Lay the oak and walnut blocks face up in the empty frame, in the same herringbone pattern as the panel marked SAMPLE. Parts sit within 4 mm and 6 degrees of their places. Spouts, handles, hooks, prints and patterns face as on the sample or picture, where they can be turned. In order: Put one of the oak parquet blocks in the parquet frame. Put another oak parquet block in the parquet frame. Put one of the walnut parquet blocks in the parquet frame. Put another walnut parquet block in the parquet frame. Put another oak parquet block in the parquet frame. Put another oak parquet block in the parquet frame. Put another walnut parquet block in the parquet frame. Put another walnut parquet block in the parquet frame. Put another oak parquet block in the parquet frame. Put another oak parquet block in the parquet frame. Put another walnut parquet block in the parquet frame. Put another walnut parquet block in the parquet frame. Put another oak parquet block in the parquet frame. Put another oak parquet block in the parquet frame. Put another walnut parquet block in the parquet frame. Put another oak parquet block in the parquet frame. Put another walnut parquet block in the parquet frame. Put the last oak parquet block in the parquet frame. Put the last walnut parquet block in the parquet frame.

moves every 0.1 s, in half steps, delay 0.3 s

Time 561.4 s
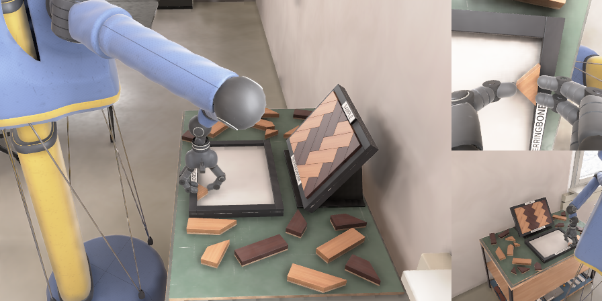C534 R476763577500600500400500497030t500472659i515525660m485525660e504625485

hold
R498492502
R498478502
R500464506498496498500
R507454517498490498500
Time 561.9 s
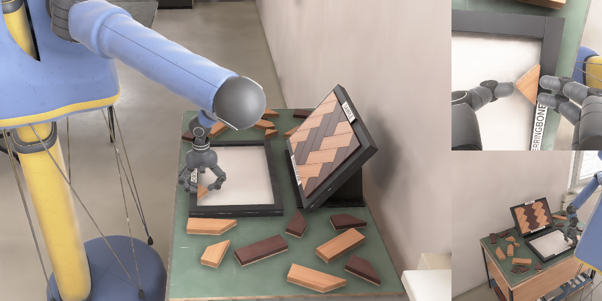C534 R476763577500600501400500497037t500469659i515529660m485529661e504625485

R521458540500480500500
R542472571500470500500e547480562
R556486594498460500500
R563496607498450500500
R563500609500444500500
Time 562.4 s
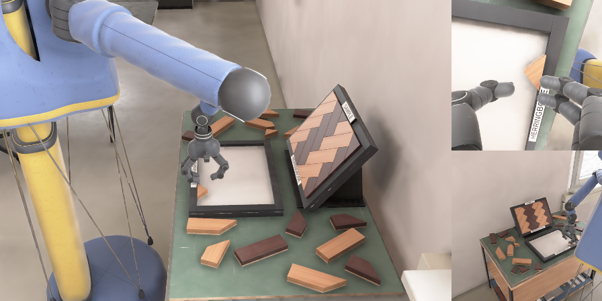C534 R483753587500600500402500479037t500470659i515529660m485529661e510620492

R563500607500440500500e548494596
R563500603500436498500e542492601
R561500605502434498500e536490597
R561502603502434500500e530492594
R563502603502432500500e526490596
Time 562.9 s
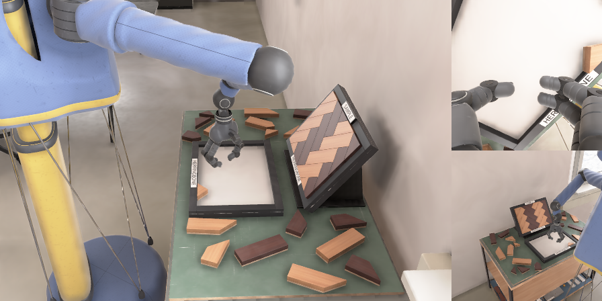C534 R499754612500600499423499436037t500469659i515529660m485529661e525619521

R561500603502432498500
R560500601502432498500
R560502601500434498500
R561500603500436498500
R561500607502436498500e508484602
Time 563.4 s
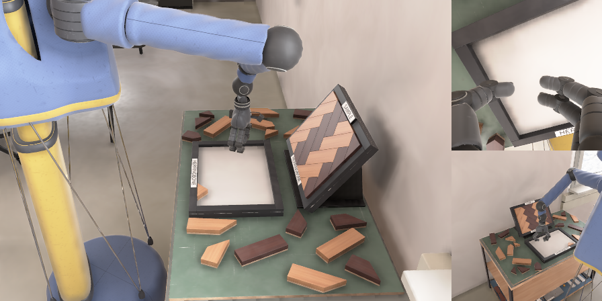C534 R516755640499600500475500403037t500469659i515529660m485529661e533616548

R563502607502440498500
R563502605502444498500
R560500599502450498500
R555500588502460498500
R544500575502472498500
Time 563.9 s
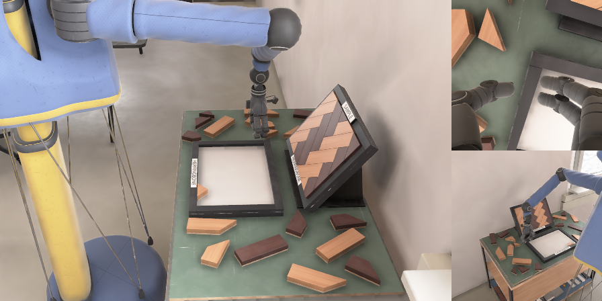C534 R533757668500600500531500405037t500469659i515529660m485529661e534612577

R531498556500482498500
R519498537500488498500
R510498521
hold
hold
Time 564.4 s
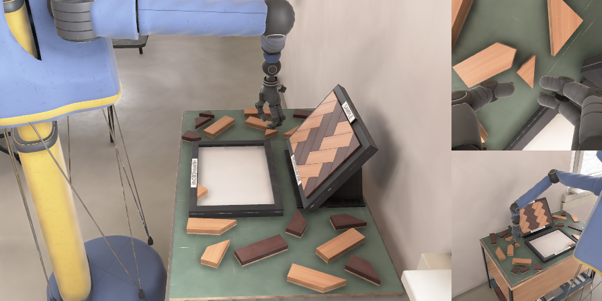C534 R545757686500600499554499416037t500469659i515529660m485529661e532612596

hold
hold
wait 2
R498498500
hold
hold
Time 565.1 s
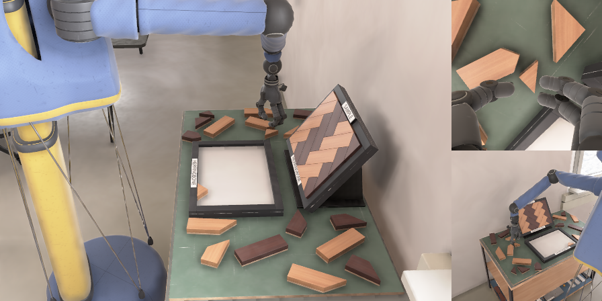C534 R545758686500600500554500416037t500469659i515529660m485529661e532612596

hold
R498512500
R498526500
R498540500
R500544500
R500536500
R498520500
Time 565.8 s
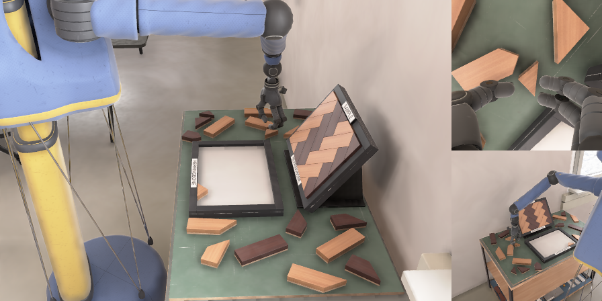C534 R545763686500600500554500416037t500469659i515529660m485529661e532616597

R498508500
hold
hold
Rt500505500i500495500m500495500
Rt500508500i500492500m500492500
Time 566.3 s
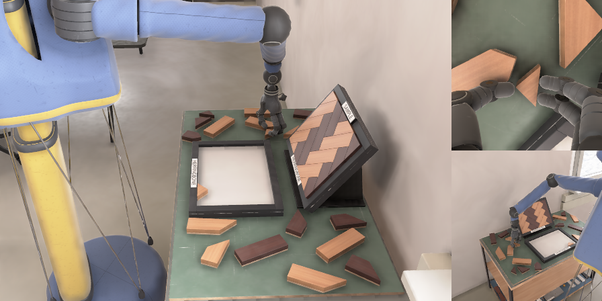C534 R545769686500600500554500416037t500469659i515529660m485529661e531620598

Rt500504499i500497499m500497499
Rt500499499
Rt500503497i500496498m500496498
Rt500508496i500493497m500493497
Rt500511495i500491497m500491497
hold
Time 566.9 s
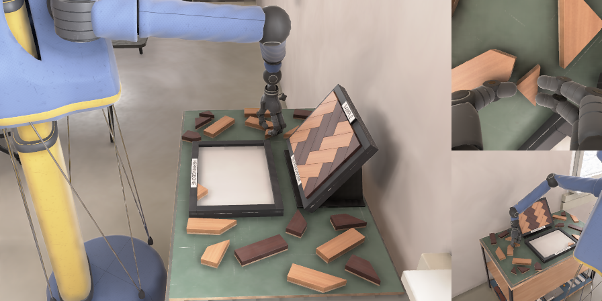C534 R545769686500600500554500416030t500473659i515525660m485525660e531620598

Ri500490497m500491497
Rt500512494
hold
R496496500
R496484500
R498466500
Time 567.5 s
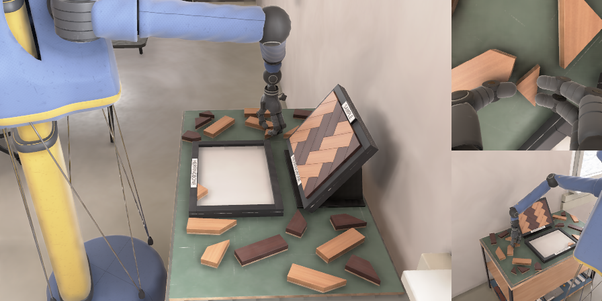C534 R545769686500600500554499416029t500472659i515525660m485525660e531620598

R496442500500504500500
R490426495500512500500
R472432480500524500500e509466465
R449454464500538502500e508480455
R428478448500554502500e509508435
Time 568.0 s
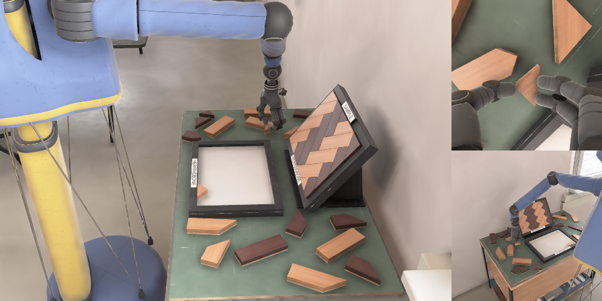C534 R544756685501600500549500413029t500472659i515525661m485525660e532613595

R413494437498568502500e506530427
R406504433498578502500e502544432
R411500437500582500500e499538436
R409508439498584500500e497544440
R413504441500584502500e495540442
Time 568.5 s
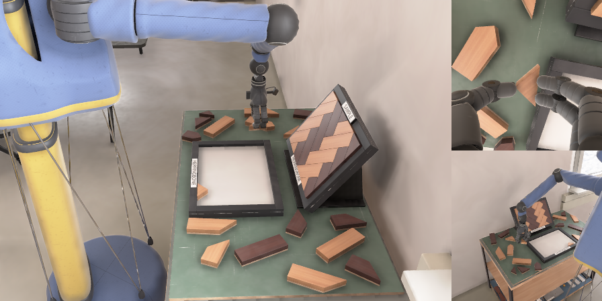C534 R524752670501600500493500400029t500472659i515525661m485525660e534614577

R413506439498584502500
R415504441498584502500
R411506439498584502500
R411506437500582500500e490536449
R408506435500576500500e488534455
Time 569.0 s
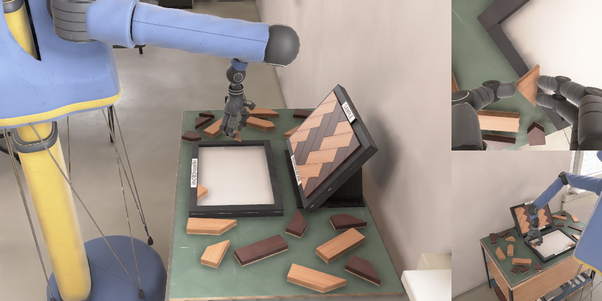C534 R503754655501600500431500428029t500472659i515525661m485525660e533625562

R413504439498568502500i500490495e491528459
R421504446498554502500
R436502455498538502500
R455502470498524502500e497506484
R472500482500514500500e500490500
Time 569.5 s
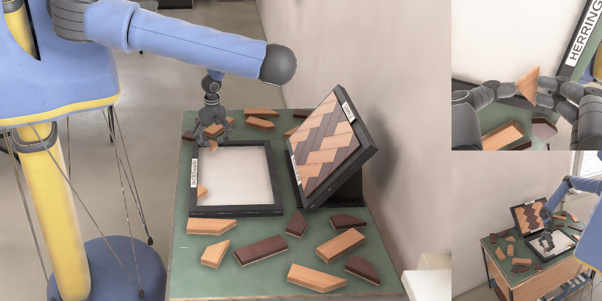C534 R481756639501600500401501485029t500472659i515525660m485525660e530633552

R485498493
R494498498
R498498500498500502500
hold
R498498502
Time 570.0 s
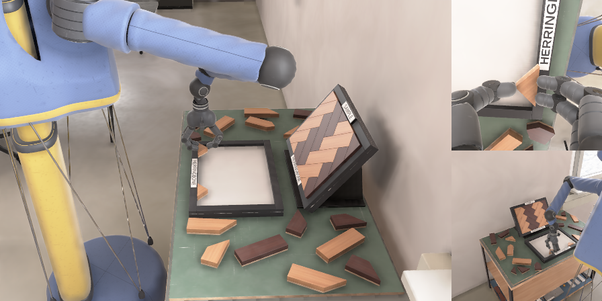C534 R474756634500600501400500497029t500472659i515525660m485525660e530633551

hold
hold
R498500500
R498504502
R498508502
R498510502500500498500
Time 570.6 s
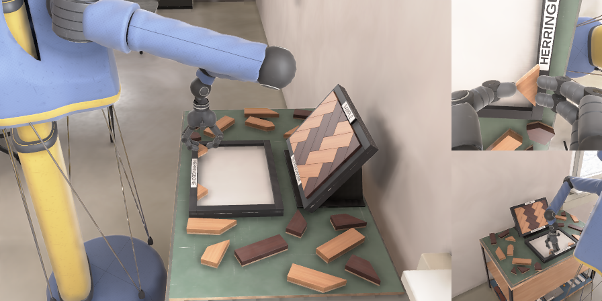C534 R474756634500600500400500497029t500472659i515525660m485525660e530633551

R498510502
R498508502
R498508502
R498510502
R496510502
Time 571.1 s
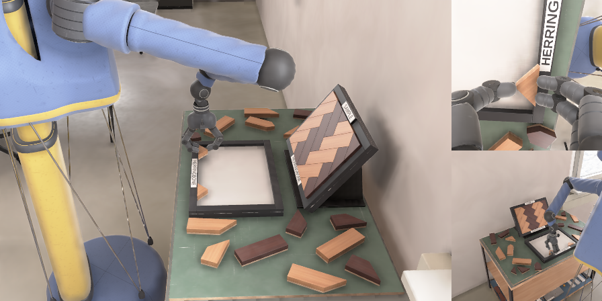C534 R474759634500600500400500497029t500472659i515525660m485525660e530635551

R496508502
R496508502
R498508502
R498506500
R498504500
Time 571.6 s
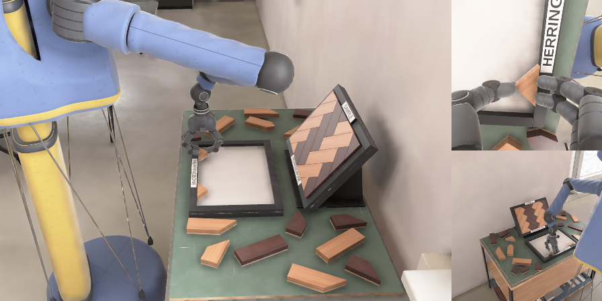C534 R474762634500600500400500497029t500472659i515525660m485525660e529638552

R498498500
hold
hold
hold
hold
hold
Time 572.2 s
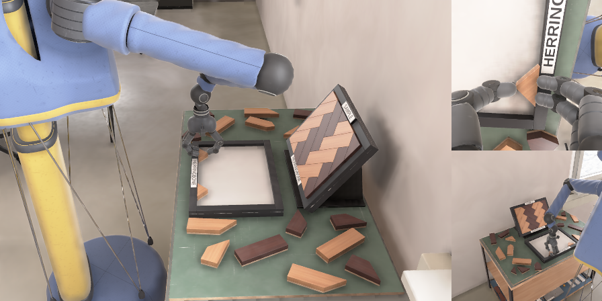C534 R474763634500600500400500497029t500472659i515524660m485524660e529638551

Rt500507497i500494497m500495499
Rt500501500i500499500m500499500
R496496500t500499500i500501500m500501500
Rt500497500i500503500m500503500
Rt500496500i500504500m500504500
R498498502t500498500
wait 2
R498492500t500495500i500506500m500506500
R498480502
R495470510500496500500
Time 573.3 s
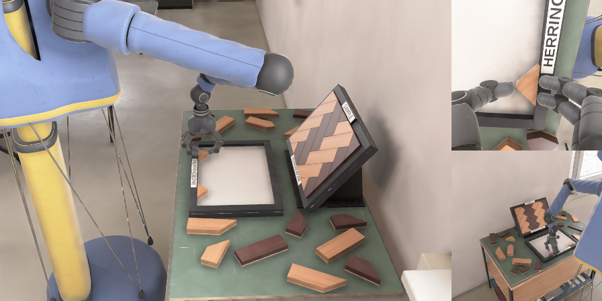C534 R474763634500600500400500497036t500469659i515528660m485528660e529638551

R486468529500484500500t500498500
R478472554500468500500
R472482577500448500500
R467492593500432500500e503494612
R466500597500424500500
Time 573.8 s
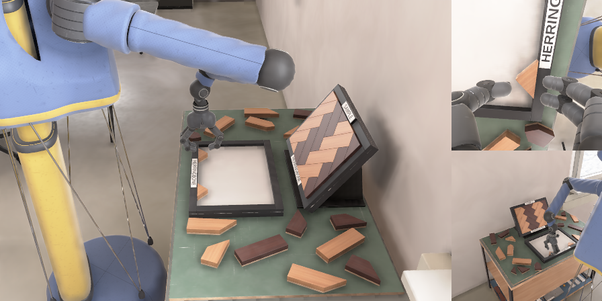C534 R472757640500600500401500485047t500464659i515534660m485534661e531635559

R464502595500422500500e494482625
R463504591500426500500e494458629
R469500587500434498500e489462617
R472500575500450500500e487484583
R476500556502466500500
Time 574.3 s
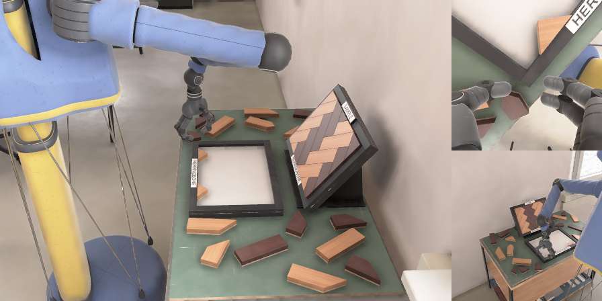C534 R465757662500600500427500432047t500464659i515534660m485534661e530630592

R485500537502480500500
R490500523502490500500
R495500512500496500500
R496498504
hold
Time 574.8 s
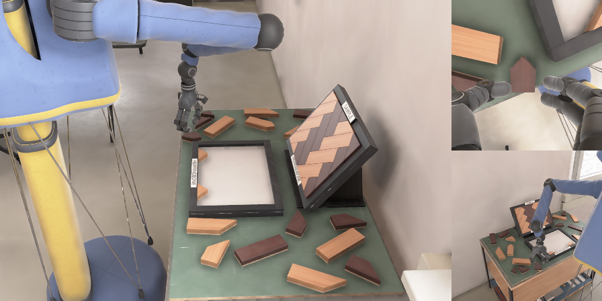C534 R459757678500600500456500410047t500464659i515534660m485534661e527628608

hold
R500512500
R502528500500498500500
R502540498500496500500
R502544498
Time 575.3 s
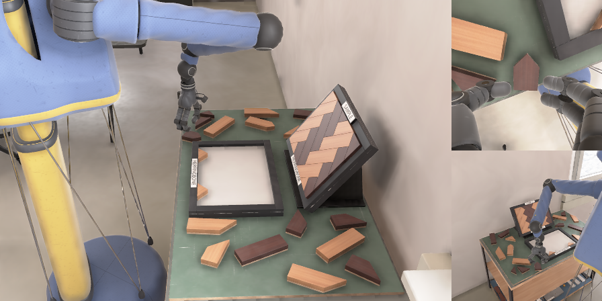C534 R459758679500600500457500410047t500464659i515534660m485534661e527629609

R500538500
R498524502
hold
Rt500499500
hold
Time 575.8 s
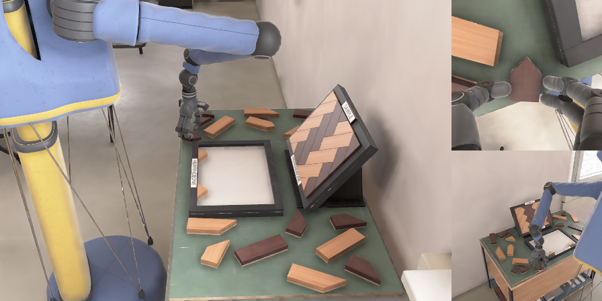C534 R460768679500600500458500409046t500465658i515534660m485534661e525636608

Rt500503501i500495500m500497500
Rt500504501m500496500
Ri500495500m500495500
Rt500505501i500500499m500500499
R498502500
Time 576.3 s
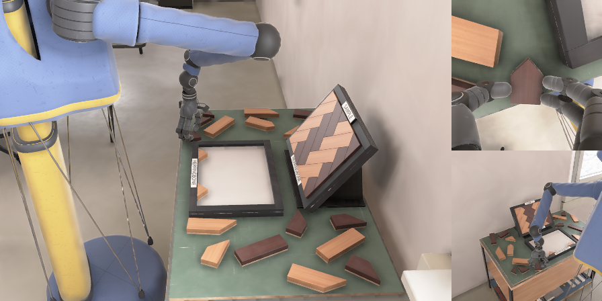C534 R460768679500600500458500409042t500467658i515532661m485532661e525636608

Rt500504500
Rt500498501i500499500m500499500
Rt500502499i500495499m500495499
Rt500505498i500492498m500492498
Rt500509497i500490497m500490497
hold
Rt500506499i500493498m500493498
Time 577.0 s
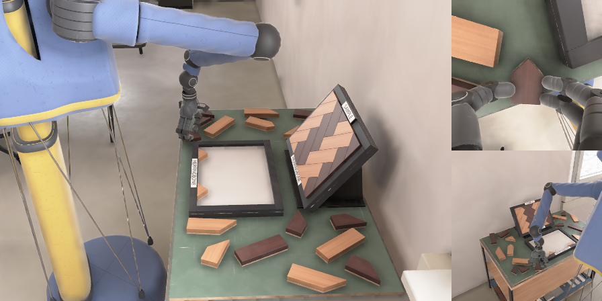C534 R460768678500600500458500409039t500470657i515532660m485532660e525636607

Rt500504500i500495499m500495499
hold
Rt500501501i500497500m500498500
Ri500499501m500499501
Rt500496502i500503502m500503502
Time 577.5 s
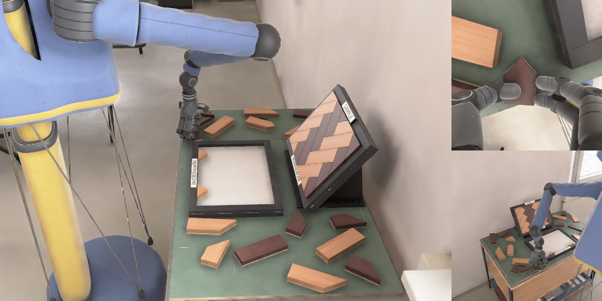C534 R460769678500600500458500409018t500481655i515521657m485521657e525636608

Rt500488504i500510502m500509502
Rt500484503i500514502m500513502
Rt500485502m500512501
Rt500487502m500507501
Rt500489503
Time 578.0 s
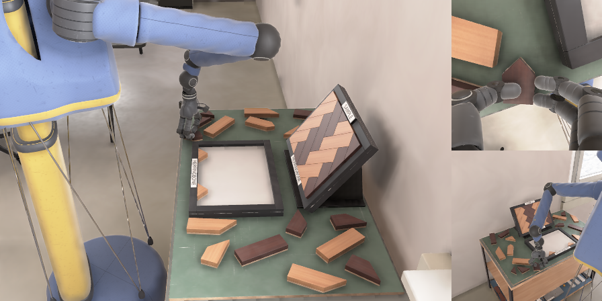C534 R460769678500600500458500409026t500476657i515525659m485525659e525636608

Rt500491503
R498500502
R498494502
R498486502
R498476502t500499502
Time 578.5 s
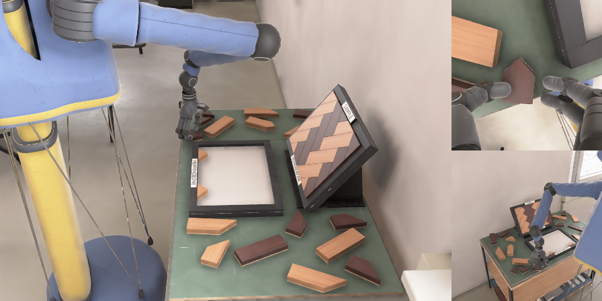C534 R460768678500600500458500409049t500462658i515534660m485534660e525636607

R498468500t500504499
R498470500t500505499
R498478500t500505498e504482500
R498488500t500503499e502486502
hold
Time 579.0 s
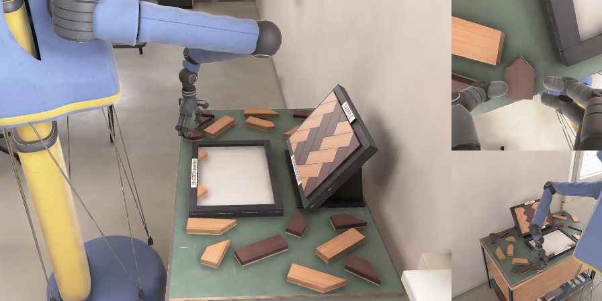C534 R460763678500600500458500409051t500460660i515534660m485534660e526632607

hold
hold
R501504508
R503514516
R503526516
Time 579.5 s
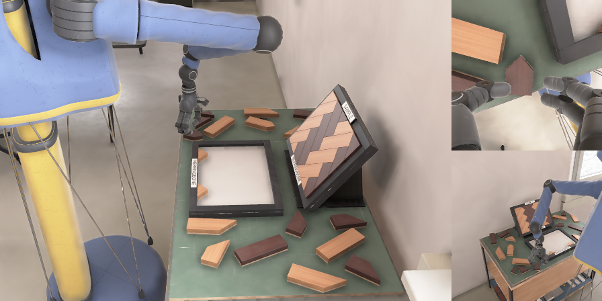C534 R460761678500600500458500409047t500464658i515534660m485534660e527630608

R501534514
R501528508
R500516504
R500506500
hold
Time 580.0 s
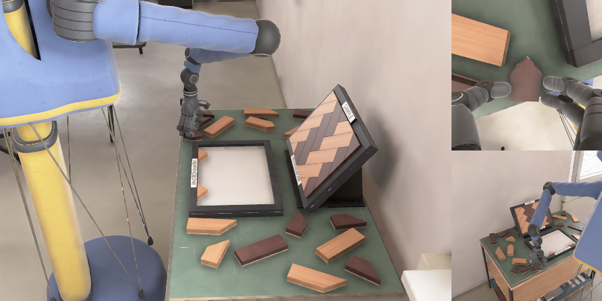C534 R461768681500600499458499409047t500464658i515534660m485534660e525635610

Rt500504500
Rt500502501i500499500m500498500
Rt500503500i500498499m500497499
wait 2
R496486500i500498500
R498468500
R498444500500502500500
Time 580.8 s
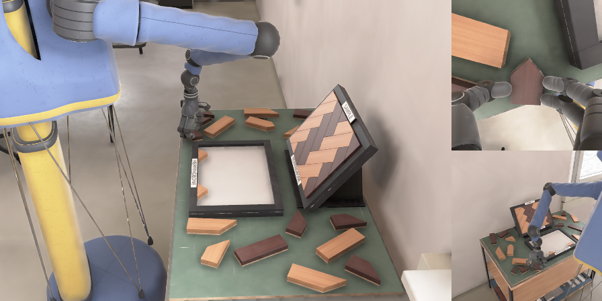C534 R461769681500600500458500409045t500465659i515533659m485533660e525635609

R500428496500506500500t500503499i500498500
R500432476500514500500t500504498i500497499m500497499
R506448449500522500500
R511470417498534500500t500505498i500496499m500496499e523482418
R517488392498544500500e523490394
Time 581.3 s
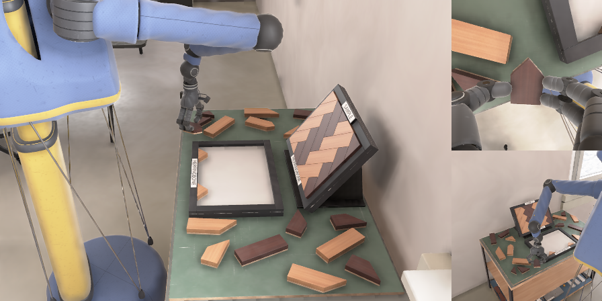C534 R462755679500600500454500411045t500465659i515533660m485533660e528627607

R518498382500552500500t500506497i500495498m500495499e520500374
R518502380500556500500e513506366
R518504382498560500500e507506365
R517504384498562500500t500507497i500494498m500494498e499508362
R517504386498564500500e492504356
